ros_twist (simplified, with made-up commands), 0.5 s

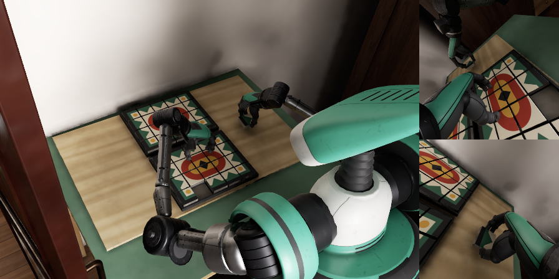R 604 -165 57, 3 -1 -100, 99 -10 3, 45, tips 15 16 124, 24 76 125, 7 76 125, -9 40 60, -21 39 54. L 541 71 62, 1 -2 -100, -1 100 -2, 58, tips 15 -9 124, 24 -82 125, 6 -83 125, -10 -40 65, -21 -39 59. Base. Camera -202 570 1070, 56 -40 -72, -52 -85 7

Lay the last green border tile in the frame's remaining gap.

right_twist: {linear: {x: -0.096, y: 0.162, z: 0.022}, angular: {x: 0.00, y: 0.00, z: 0.95}}
right_gripper: {position: 0.030}
right_thumb: {thumb_x: 0.000, thumb_y: 0.000, thumb_z: 0.000}
right_index: {index_x: 0.000, index_y: 0.000, index_z: 0.000}
right_middle: {middle_x: 0.000, middle_y: 0.000, middle_z: 0.000}
right_ring: {ring_x: -0.001, ring_y: 0.001, ring_z: -0.003}
right_little: {little_x: -0.001, little_y: 0.002, little_z: -0.002}
left_twist: {linear: {x: 0.080, y: 0.136, z: 0.037}, angular: {x: 0.01, y: 0.01, z: 0.88}}
left_gripper: {position: 0.057}
left_thumb: {thumb_x: 0.000, thumb_y: 0.000, thumb_z: 0.000}
left_index: {index_x: 0.000, index_y: 0.000, index_z: 0.000}
left_middle: {middle_x: 0.000, middle_y: 0.000, middle_z: 0.000}
left_ring: {ring_x: 0.000, ring_y: 0.000, ring_z: 0.000}
left_little: {little_x: 0.000, little_y: 0.000, little_z: 0.000}
cmd_vel: {linear: {x: 0.000, y: 0.000}, angular: {z: 0.000}}
